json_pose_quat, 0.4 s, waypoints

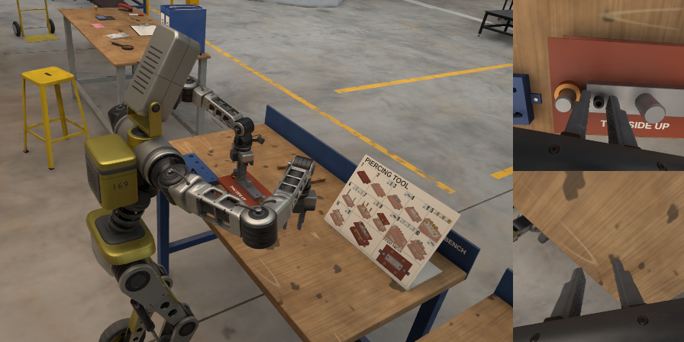R 374 -360 191, 0 0 -100, 87 -50 0, 35. L 439 39 128, 4 -1 -100, -17 -99 0, 21. Base. Camera -392 -1165 1032, 51 69 -51, 83 -55 10
{"right": {"position": [0.374, -0.360, 0.191], "rotation": [0.002, 0.866, 0.500, -0.002], "gripper": 0.035}, "left": {"position": [0.439, 0.039, 0.128], "rotation": [0.004, 0.996, -0.085, 0.022], "gripper": 0.021}, "base": [0.000, 0.000, 0.000]}

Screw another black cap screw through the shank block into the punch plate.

{"right": {"position": [0.374, -0.360, 0.192]}, "left": {"position": [0.439, 0.040, 0.128], "rotation": [-0.006, 0.931, 0.365, 0.021]}}
